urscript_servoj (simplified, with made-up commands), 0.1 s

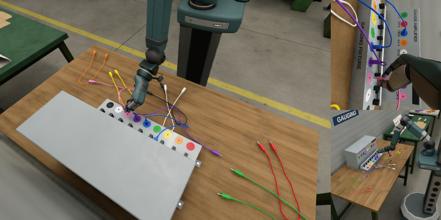R joints 12 50 116 -50 -52, 644 -143 913, 44 -58 -68, 87 46 17, 2, tips 16 34 124, 17 57 126, 6 45 65. Torso joints 709. Camera 929 135 1447, -51 -20 -83, -35 94 -1
servoj([0.2112, 0.8728, 2.0222, -0.8650, -0.9102])
rq_move(250)
set_thumb([0.016, 0.034, 0.124])
set_index([0.017, 0.057, 0.126])
set_middle([0.006, 0.045, 0.065])
set_torso([0.709])

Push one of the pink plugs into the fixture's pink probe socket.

servoj([0.2051, 0.9391, 2.0267, -1.0251, -1.0237])
rq_move(255)
set_thumb([0.016, 0.039, 0.122])
set_index([0.017, 0.052, 0.124])
